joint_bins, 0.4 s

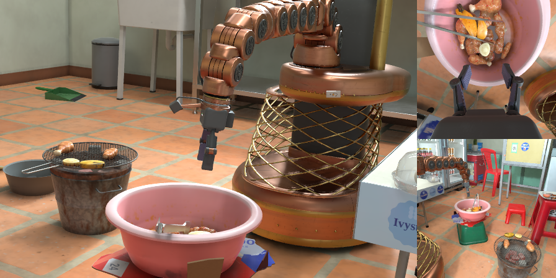R joints -7 31 2 0 -6 27 55, 808 8 427, 8 -10 -99, -79 -61 0, 64. Torso joints 254. Camera 2020 677 839, -85 -46 -25, -49 87 5

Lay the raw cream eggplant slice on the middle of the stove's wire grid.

131 130 126 127 128 127 129 170 125
